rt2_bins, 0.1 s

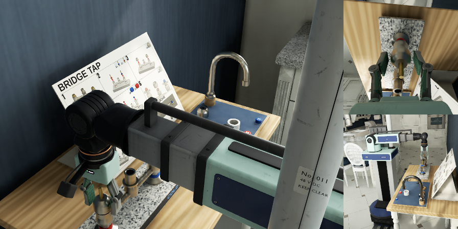R 61 560 120, 0 1 -100, -11 99 1, 53. Camera -357 144 724, 72 42 -55, 51 -86 0

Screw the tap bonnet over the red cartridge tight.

0 128 128 128 129 128 170 114
